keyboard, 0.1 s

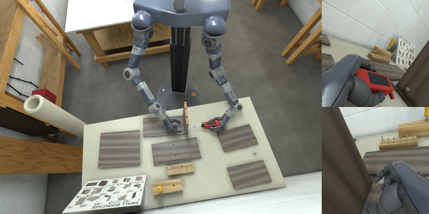R 44 1194 354, 77 64 3, 4 0 -100, 32, tips 15 14 124, 15 79 125, 7 44 74, -10 40 66, -22 40 59. L 264 1189 361, -95 29 -9, -1 26 97, 35, tips 15 -20 124, 20 -70 125, 3 -71 125, -13 -62 122, -28 -66 109. Base. Camera 2031, -7 91 40, 100 8 0

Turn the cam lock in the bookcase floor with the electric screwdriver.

L> x15
